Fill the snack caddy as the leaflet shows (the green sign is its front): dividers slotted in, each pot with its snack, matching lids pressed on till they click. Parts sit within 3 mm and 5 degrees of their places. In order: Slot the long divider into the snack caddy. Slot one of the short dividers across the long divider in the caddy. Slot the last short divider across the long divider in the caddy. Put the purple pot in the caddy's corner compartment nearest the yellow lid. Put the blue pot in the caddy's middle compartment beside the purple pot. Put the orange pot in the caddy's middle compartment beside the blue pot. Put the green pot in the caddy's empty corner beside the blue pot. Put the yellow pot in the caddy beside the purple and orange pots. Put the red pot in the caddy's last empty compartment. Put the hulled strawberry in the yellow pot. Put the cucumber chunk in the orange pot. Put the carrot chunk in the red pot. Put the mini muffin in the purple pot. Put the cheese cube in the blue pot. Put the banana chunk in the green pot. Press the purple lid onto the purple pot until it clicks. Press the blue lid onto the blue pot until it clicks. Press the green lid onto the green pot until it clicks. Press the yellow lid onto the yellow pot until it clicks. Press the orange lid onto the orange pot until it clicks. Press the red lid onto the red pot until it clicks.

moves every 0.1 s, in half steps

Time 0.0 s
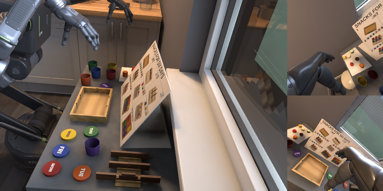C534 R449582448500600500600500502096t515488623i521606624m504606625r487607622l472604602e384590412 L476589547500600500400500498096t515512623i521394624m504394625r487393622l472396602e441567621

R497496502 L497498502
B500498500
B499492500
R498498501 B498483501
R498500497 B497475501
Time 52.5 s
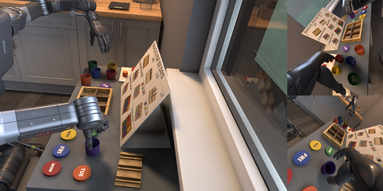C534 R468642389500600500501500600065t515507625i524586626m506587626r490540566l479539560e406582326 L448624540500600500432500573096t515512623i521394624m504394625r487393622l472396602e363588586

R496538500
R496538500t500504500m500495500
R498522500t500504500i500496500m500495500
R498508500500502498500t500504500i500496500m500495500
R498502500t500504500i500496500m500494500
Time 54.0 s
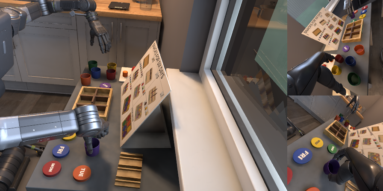C534 R468649389500600500501500600045t515515624i523575626m506574625r490540561l479539555e406584326 L448624540500600500432500573096t515512623i521394624m504394625r487393622l472396602e363588586

R498478498r500500497l500500498
R494466512
R484460535t500509499r500501497l500501498
R473462563e510478508
R464464587e517476515
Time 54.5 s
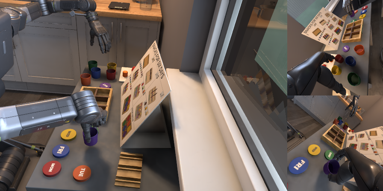C534 R465641397500600500501500600045t516515624i523575626m506574625r490541558l478540553e407581327 L448624540500600500432500573096t515512623i521394624m504394625r487393622l472396602e363589586

R456470600r500501498l500501498e523474521
R456474604e531478527
R456476604e535472533
R454478604r499502499
R456476600
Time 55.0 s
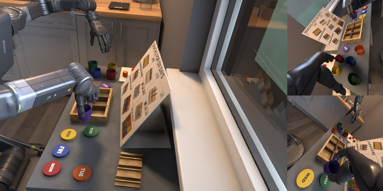C534 R454635423500600500501500600045t516515624i523575626m506574625r490542556l478541551e414574334 L449624540500600500432500573096t515512623i521394624m504394625r487393622l472396602e363588586

R458482592
R467488577e534474543
R473494559
R482500537
hold
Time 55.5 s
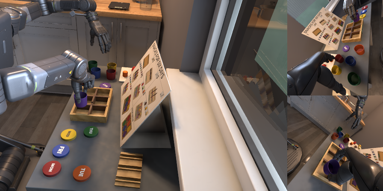C534 R448633438500600500501500600045t516515624i523575626m506574625r490543556l478541551e422569343 L448624540500600500432500573096t515512623i521394624m504394625r487393622l472396602e363588586

R496500502
hold
hold
R500524498502498500500
R502548498
